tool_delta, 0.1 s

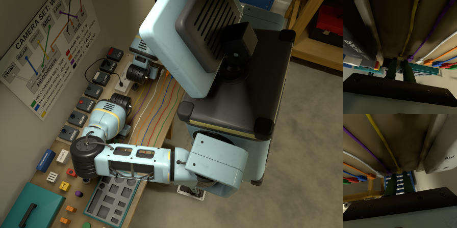R -66 1085 742, 23 71 66, -94 -1 34, 17. L -222 1085 333, -24 71 -66, 94 -1 -35, 17. Base. Camera 1113, 2 91 42, 100 -3 0

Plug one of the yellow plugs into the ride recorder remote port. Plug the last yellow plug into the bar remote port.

R506501507500499500500 L506499508501499500500 B500500500
